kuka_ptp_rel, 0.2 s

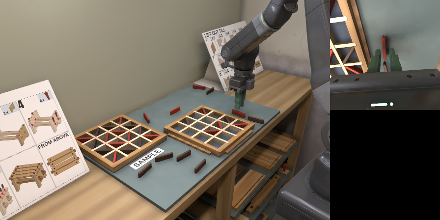R joints 11 37 95 0 49 -15, 495 -147 60, 0 1 -100, 7 -100 -1, 18. Torso joints 487. Base. Camera -85 767 575, 66 -59 -46, -67 -74 -1

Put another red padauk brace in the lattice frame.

; hold
